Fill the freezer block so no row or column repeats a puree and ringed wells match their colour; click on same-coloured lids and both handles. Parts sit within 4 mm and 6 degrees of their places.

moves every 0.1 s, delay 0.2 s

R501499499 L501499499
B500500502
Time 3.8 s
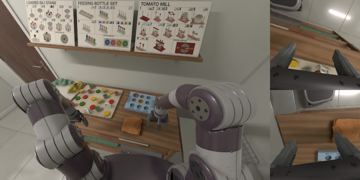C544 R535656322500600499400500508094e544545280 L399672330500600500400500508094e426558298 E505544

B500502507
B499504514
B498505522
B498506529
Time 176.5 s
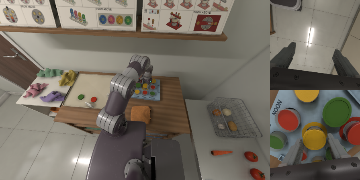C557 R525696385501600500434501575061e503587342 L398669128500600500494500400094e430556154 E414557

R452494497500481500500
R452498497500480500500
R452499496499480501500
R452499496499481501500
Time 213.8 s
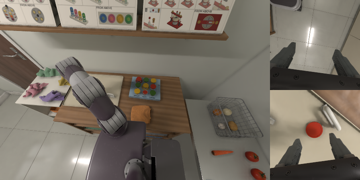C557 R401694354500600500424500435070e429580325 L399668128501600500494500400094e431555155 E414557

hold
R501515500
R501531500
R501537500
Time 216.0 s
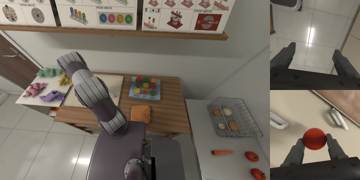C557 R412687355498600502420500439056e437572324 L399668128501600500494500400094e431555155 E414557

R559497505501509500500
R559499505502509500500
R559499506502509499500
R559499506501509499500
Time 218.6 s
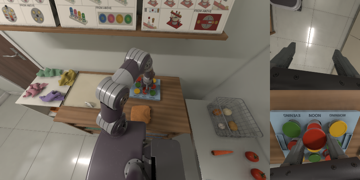C557 R523684366499599515400500495056e502569325 L399668128500600500494500400094e431555155 E414557

hold
R500514500
R501528500
R501528500500500500500
R500519500
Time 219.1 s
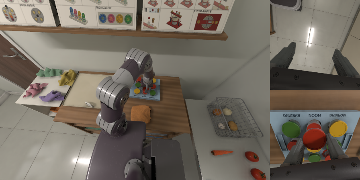C557 R523686366499599515400500495056e503571326 L399668128500600500494500400094e431555155 E414557

R500512500
R499507500
R499503503
R499501505499500500500
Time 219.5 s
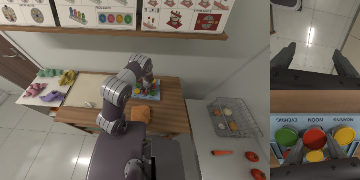C557 R523696366499599514400499495056e505579329 L398668128500600500494500400094e431555155 E414557

R499503504492500500500
R499505502486500499500
R500503501489500499500
hold
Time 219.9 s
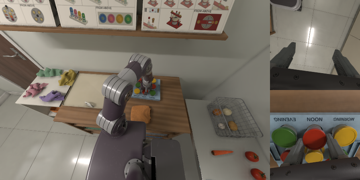C557 R523697368498600510400499495056e505580332 L399668128500600500494500400094e431555155 E414557

hold
hold
R500504499
R500508498
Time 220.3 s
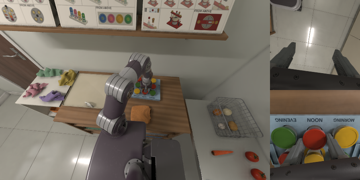C557 R523698368499600500400499495056e504582335 L399668128500600500494500400094e431555155 E414557

R500508499
R500510499
hold
hold
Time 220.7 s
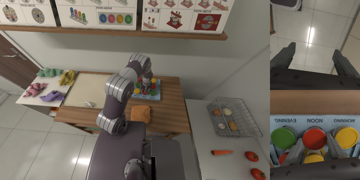C557 R523699368499600500400499495056e505583336 L399669128501600501494501400094e431555156 E414557

R500505499
R500501499
R500500499
hold
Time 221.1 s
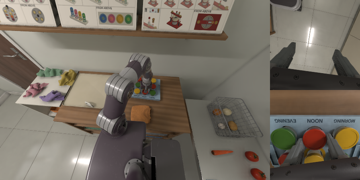C557 R523699368499600500400499495056e505583336 L399668128500600500494501400094e431555155 E414557

hold
R500500499500500500510
R500500500500500500506
hold
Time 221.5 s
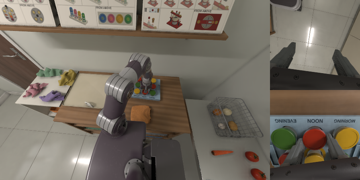C557 R523698367499600500400499495060e505582335 L399668128500600500494500400094e431555155 E414557

R500499500
R499497499
R495487498500499500500
R488477497500497500500
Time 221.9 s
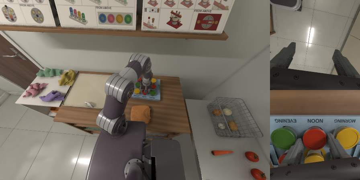C557 R523699367499600500400499495062e505582335 L399668128500600500494500400094e431555155 E414557

R471479493500493500500
R455487489499489500468
R447494488499487500500
R445498488500487500500e467491495 Le500499500
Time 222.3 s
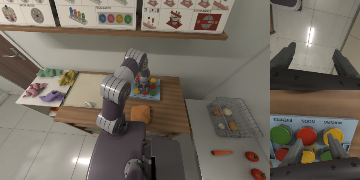C557 R512691365500600500401500485060e497573333 L398668128500600500494500400094e430555155 E414557

R445500487500487501500
R445500486500486501500
R445500486500486501500
R445500487499486501500
